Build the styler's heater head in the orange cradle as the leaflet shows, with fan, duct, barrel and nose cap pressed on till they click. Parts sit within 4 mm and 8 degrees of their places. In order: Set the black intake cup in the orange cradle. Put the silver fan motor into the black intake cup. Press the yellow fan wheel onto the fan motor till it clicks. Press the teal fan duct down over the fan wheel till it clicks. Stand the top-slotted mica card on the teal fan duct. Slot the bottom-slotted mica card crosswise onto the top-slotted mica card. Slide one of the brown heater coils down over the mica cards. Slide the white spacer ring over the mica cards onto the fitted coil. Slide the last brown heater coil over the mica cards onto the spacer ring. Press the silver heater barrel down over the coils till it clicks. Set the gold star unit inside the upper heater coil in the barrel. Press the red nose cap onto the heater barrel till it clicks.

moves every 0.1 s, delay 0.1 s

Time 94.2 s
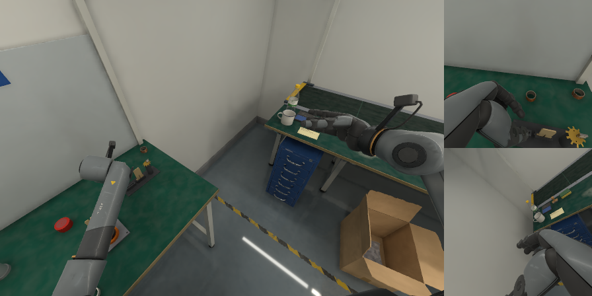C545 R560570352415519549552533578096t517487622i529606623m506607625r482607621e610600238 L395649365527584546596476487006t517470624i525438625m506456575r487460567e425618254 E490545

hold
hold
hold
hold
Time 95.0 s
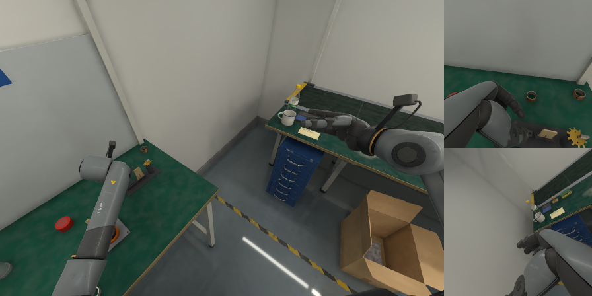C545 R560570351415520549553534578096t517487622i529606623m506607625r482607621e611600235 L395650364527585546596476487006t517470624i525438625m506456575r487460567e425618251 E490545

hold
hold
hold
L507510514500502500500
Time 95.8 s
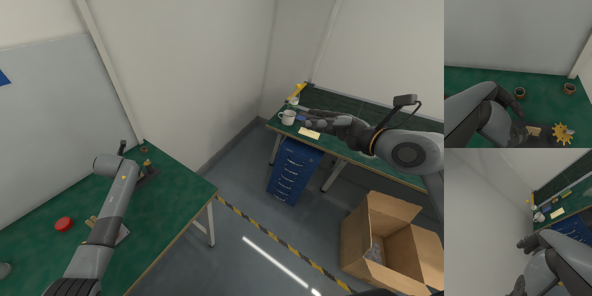C545 R560570351415520549553534578096t517487622i529606623m506607625r482607621e611600235 L400658373529585544596476483006t517470624i525438625m506456575r487460567e427615259 E490545

L503510503
L501505501
L500501501500500500500
hold
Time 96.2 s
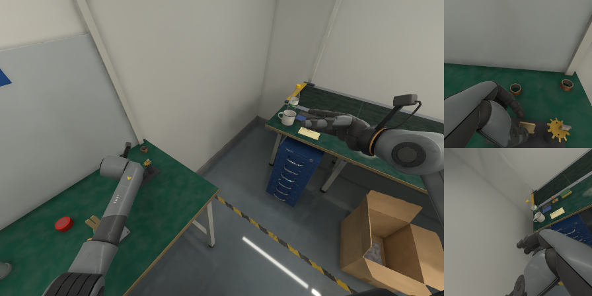C545 R560570351415519549553534578096t517487622i529606623m506607625r482607621e611600236 L401661375530585544595476482006t517470624i525438625m506456575r487460567e428615260 E490545

hold
Lt500496500i499504500
Lt500494500i499506500
Li499506500
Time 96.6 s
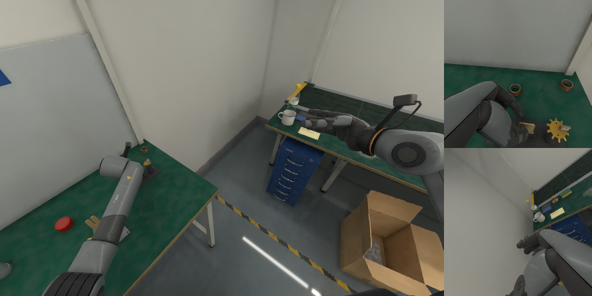C545 R560570351415519549552534578096t517487622i529606623m506607625r482607621e611600236 L401661375530585544595476482002t517467624i525441625m506456575r487460567e428615260 E490545

Lt500494500i499507500
Lt500495500i499506500
Lt500495500i499506499
Lt500498499
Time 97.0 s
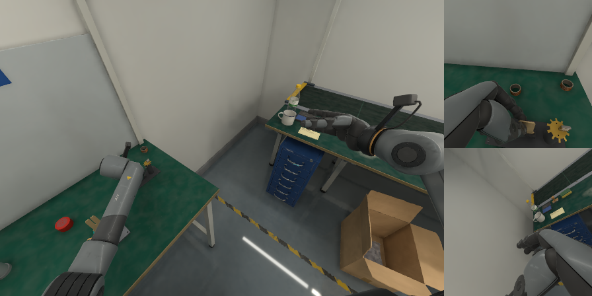C545 R560570351415519549552534578096t517487622i529606623m506607625r482607621e611600236 L401661375530585544595476482000t516461624i524447626m506456575r487460567e428615260 E490545

Lt501494498i499507497m500500499r500500499
Lt501490496i499510496m500500497r500500497
Lt502489496i499511496
Lm500500497r500500497
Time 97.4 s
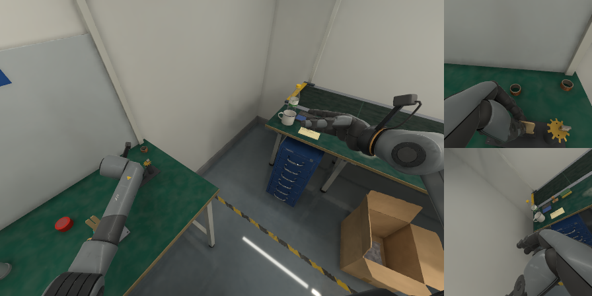C545 R560570351415519549552534578096t517487622i529606623m506607625r482607621e611600236 L401661375530585544595476482000t516460623i524449625m506456573r487460564e428615260 E490545

L500499500m500500497r500500497
L500492500m500500497r500500497
L500482499500501500500m500500497r500500497
L498469494500507500500
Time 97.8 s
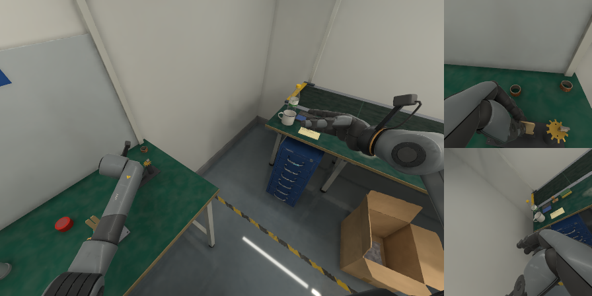C545 R560570351415519549552534578096t517487622i529606623m506607625r482607621e611600236 L401657375530585544595476482000t516460623i524449625m506456569r487460561e428615260 E490545

L495460488500514500500m500500497r500499497
L493454482500521500500e475499484
L491451478500527500500m500500497r500499498
L492449477500529500500
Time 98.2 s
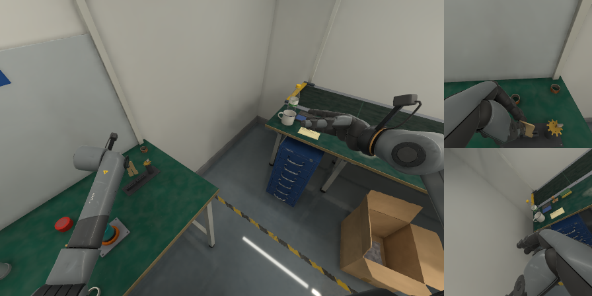C545 R560570351415519549552534578096t517487622i529606623m506607625r482607621e611600236 L399638368541585534586476456000t516460623i524449625m506456566r487459558e418615254 E490545

L492451476500529500500m500499498r500499499
L490460473499530500500
L488470469499530500500
L486481465500529500500
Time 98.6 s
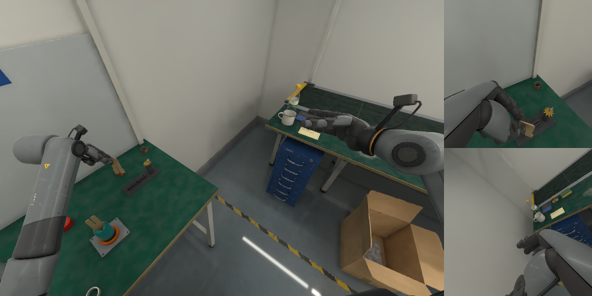C545 R560570351415519549552534578096t517487622i529606623m506607625r482607621e611600236 L395621355551585514560477424000t516460623i524449625m506455564r487458557e406610249 E490545

L485491461500529499500
L484497459499529499500
L484499458499529500500
L484500457500529500500
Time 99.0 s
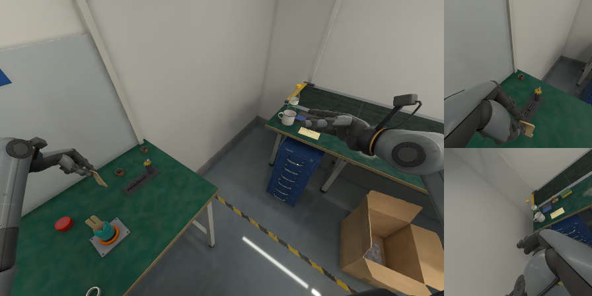C545 R560570351415519549552534578096t517487622i529606623m506607625r482607621e611600236 L389619337552585491523476406000t516460623i524449625m506455564r487458557e399606241 E490545

L485500459500528499500
L487501466499523499500
L490500475499517500500e488489491
L495500487500509500500e491492493
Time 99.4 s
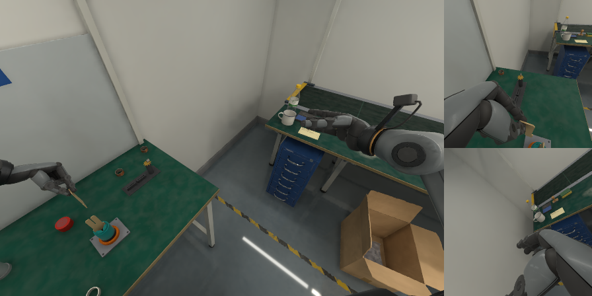C545 R560570351415519549552534578096t517487622i529606623m506607625r482607621e611600236 L383619322546585475490476403000t516460623i524449625m506455564r487458557e393603235 E490545

hold
L500501500499501499500
hold
hold
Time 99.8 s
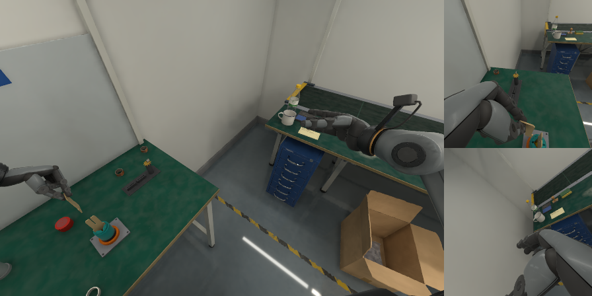C545 R560570351415519549552534578096t517487622i529606623m506607625r482607621e611600236 L383619321546585473487476404000t516460623i524449625m506455564r487458557e392601235 E490545

L511501490500494499500
L521503481499489498500
L520506481499490498500
L513507488499494498500t504490497m500500499r500499499
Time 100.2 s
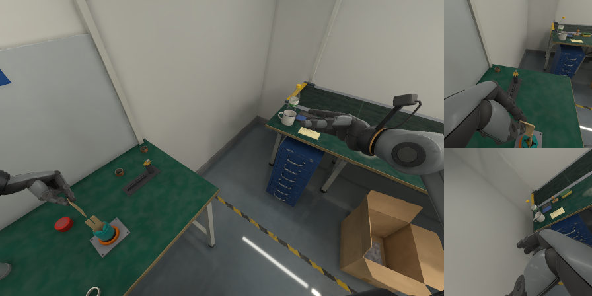C545 R560570351415519549552534578096t517487622i529606623m506607625r482607621e611600236 L389620316550583477497475403000t516460623i524449625m506455564r487458557e396606227 E490545

L506510496
L501512500
L499510501
L500506500
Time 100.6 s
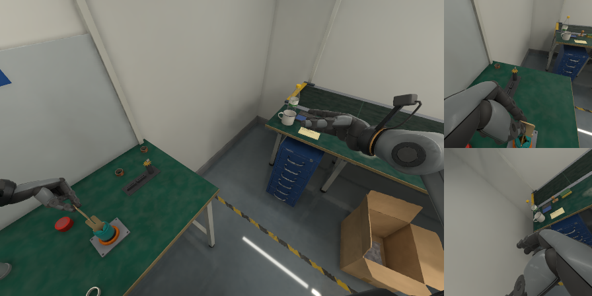C545 R560570351415520549553534578096t517487622i529606623m506607625r482607621e611600235 L391624314552583478499475403000t516460623i524449625m506455563r486457556e398608224 E490545

hold
hold
L500501500
hold
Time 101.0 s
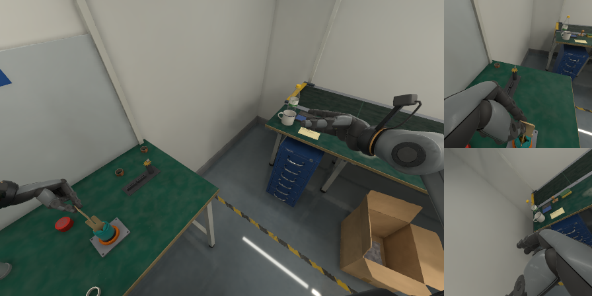C545 R560570351415519549552534578096t517487622i529606623m506607625r482607621e611600236 L391625314552583478499475403000t516460623i524449625m506455563r486457556e398608224 E490545

hold
hold
L500507500
L500514500
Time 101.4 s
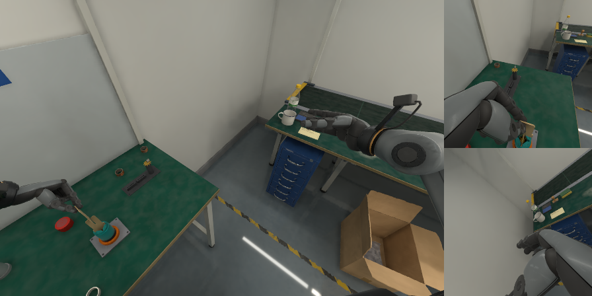C545 R560570351415519549552534578096t517487622i529606623m506607625r482607621e611600236 L391626314551583478499475403000t516460623i524449625m506455563r486457556e399608224 E490545

L500518500
L500518501
L500518501
L500517501501499500500
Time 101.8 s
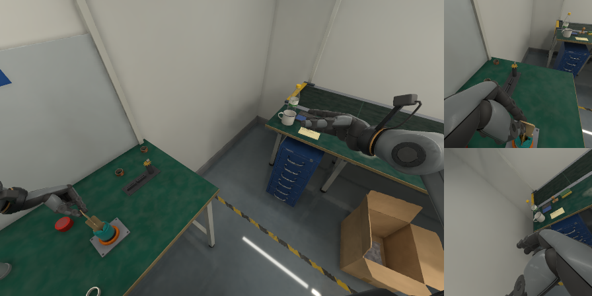C545 R560570351415519549553534578096t517487622i529606623m506607625r482607621e611600236 L391634315552583478499475403000t516460623i524449625m506455563r486457556e400610223 E490545

L500514500
L500510500
hold
hold
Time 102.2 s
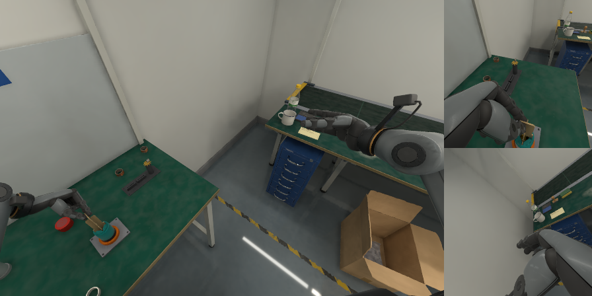C545 R560570351415519549552534578096t517487622i529606623m506607625r482607621e611600236 L391639315552583479500475403000t516460623i524449625m506455563r486457556e402611222 E490545

hold
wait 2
L499500499500501500500
L499500499500502500500
L500502499
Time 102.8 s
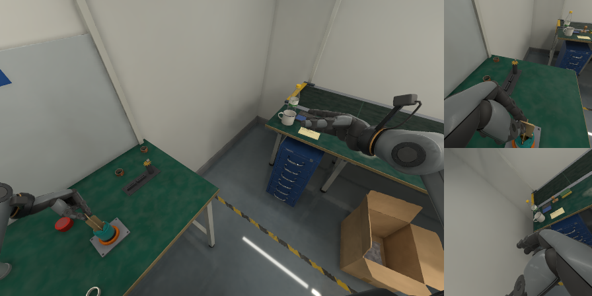C545 R560570351415519549552534578096t517487622i529606623m506607625r482607621e611600236 L391639314552583478499475403000t516460623i524449625m506455563r486457556e401610222 E490545

L500505500
L500506500
L500500500
hold
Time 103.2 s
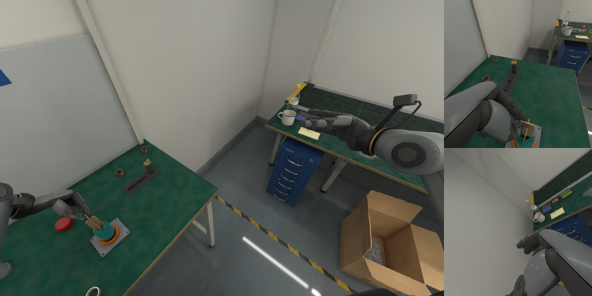C545 R560570351415519549552534578096t517487622i529606623m506607625r482607621e610600236 L390639315551583478498476403000t517460623i524449625m506455563r486457556e401610223 E490545

L500500500
hold
hold
hold
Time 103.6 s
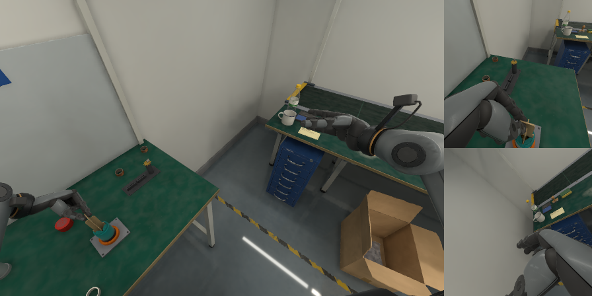C545 R560570351415519549553534578096t517487622i529606623m506607625r482607621e611600236 L391639314551583478498475403000t516460623i524449625m506455563r486457556e401610222 E490545

L500500500501500500500
L501500500502500501500
L502500499502501502500
L502502499
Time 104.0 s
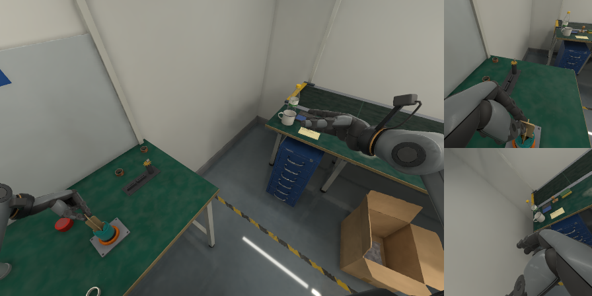C545 R560570351415519549552534578096t517487622i529606623m506607625r482607621e611600236 L391639314551584479498477403000t516460623i524449625m506455563r486457556e402611221 E490545

L500505500501500501500
L500500500500500500500
hold
hold
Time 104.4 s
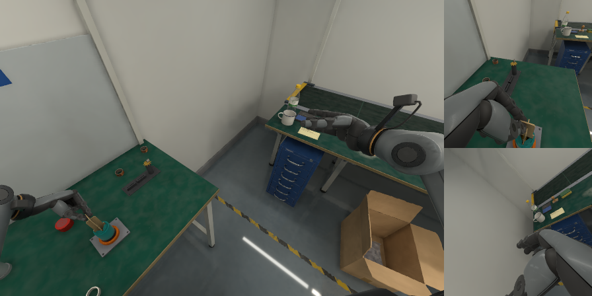C545 R560570351415519549552534578096t517487622i529606623m506607625r482607621e611600236 L391639314550584479497478403000t516460623i524449625m506455563r486457556e402611221 E490545

hold
L500500500
hold
hold
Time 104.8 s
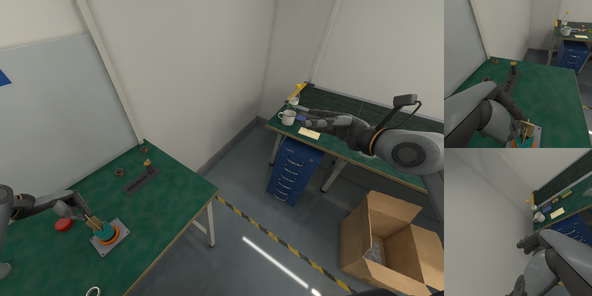C545 R560570351415519549552534578096t517487622i529606623m506607625r482607621e611600236 L391639314550584479497477403000t516460623i524449625m506455563r486457556e402611221 E490545

hold
L499500500
L498501499501499499500
L499503500
L500505500500500500500
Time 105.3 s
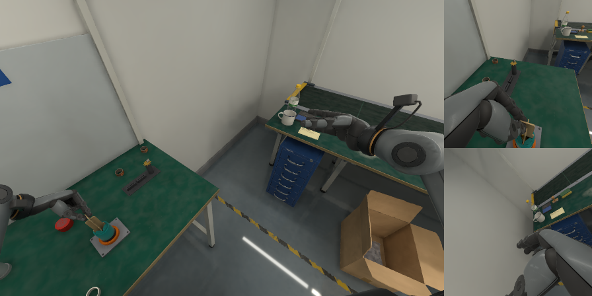C545 R560570351415519549552534578096t517487622i529606623m506607625r482607621e611600236 L391639314551584480498478402000t516460623i524449625m506455563r486457556e402611221 E490545

L500500500
hold
hold
hold
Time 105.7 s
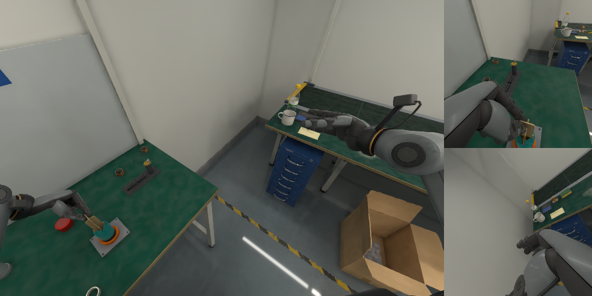C545 R560570351415519549552534578096t517487622i529606623m506607625r482607621e611600236 L391639314550584480498478402000t516460623i524449625m506455563r486457556e402611221 E490545

L500500499
hold
hold
L501500499501500501500
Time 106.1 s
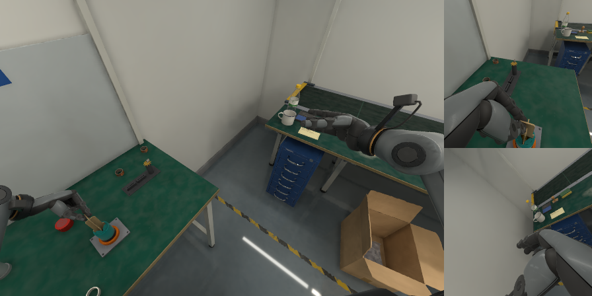C545 R560570351415519549552534578096t517487622i529606623m506607625r482607621e611600236 L391639314550584480498478402000t516460623i524449625m506455563r486457556e402611221 E490545

L502500498502500502500
L502503498
L501505499
L500500500
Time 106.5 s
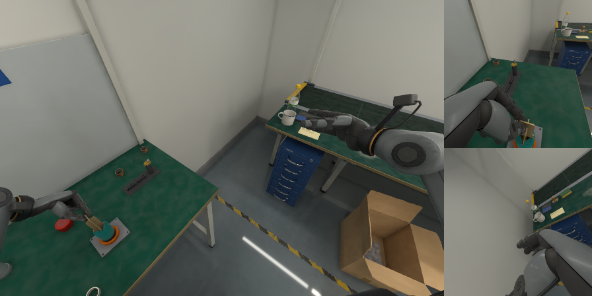C545 R560570351415519549552534578096t517487622i529606623m506607625r482607621e611600236 L391639314549585482498480402000t517460623i524449625m506455563r486457556e402611220 E490545

hold
hold
hold
hold
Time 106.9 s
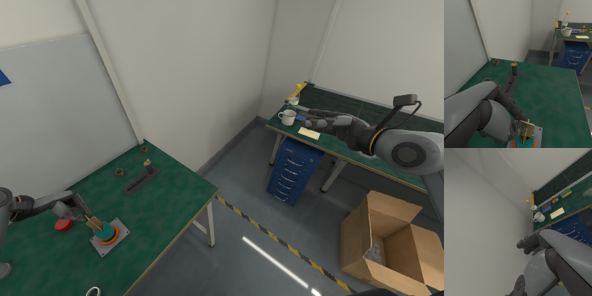C545 R560570351415519549553534578096t517487622i529606623m506607625r482607621e611600236 L391639314549585481498480402000t516460623i524449625m506455563r486457556e403611219 E490545

hold
hold
L499500501
L499501502499500499500
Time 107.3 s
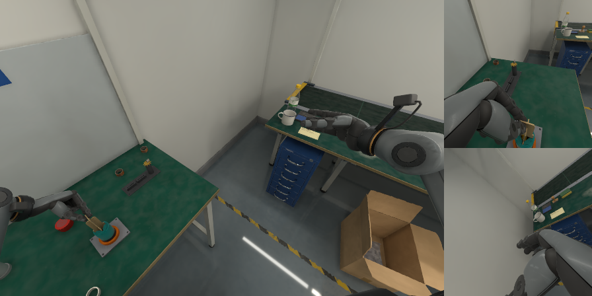C545 R560570351415519549552534578096t517487622i529606623m506607625r482607621e611600236 L391639314549585481498480402000t516460623i524449625m506455563r486457556e402611220 E490545

L499503501
L500505500
L500500500
hold
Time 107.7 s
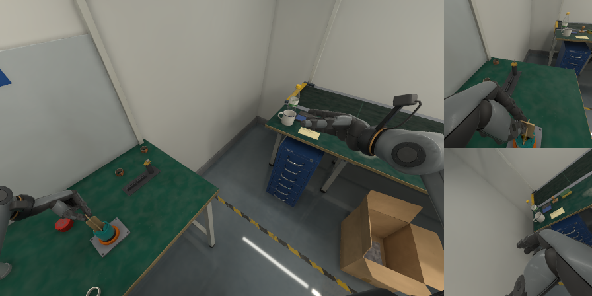C545 R560570351415519549552534578096t517487622i529606623m506607625r482607621e611600236 L391639314550585481498479402000t517460623i524449625m506455563r486457556e402611221 E490545

hold
hold
hold
hold
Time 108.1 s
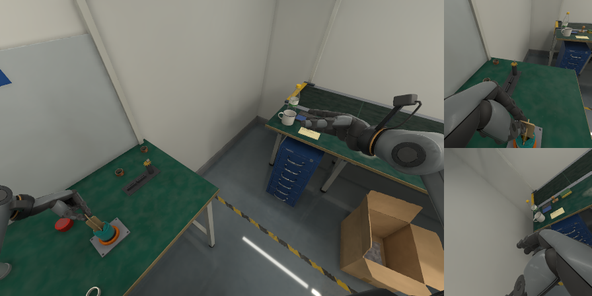C545 R560570351415519549552534578096t517487622i529606623m506607625r482607621e611600236 L391639314550585481498479402000t516460623i524449625m506455563r486457556e402611221 E490545

hold
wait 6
Lt502495499i500506498
Lt500499500i500501500
Lt500501500i500499500
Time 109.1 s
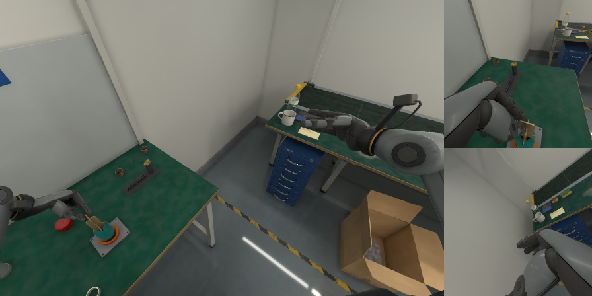C545 R560570351415519549552534578096t517487622i529606623m506607625r482607621e611600236 L391639314550585481498479402000t516461624i524449625m506455563r486457556e402611221 E490545

Lt500501500i500498500
Lt500502500i500497500
Lt500502499i500496500
Lt501508500i501485501m500501504r500501503
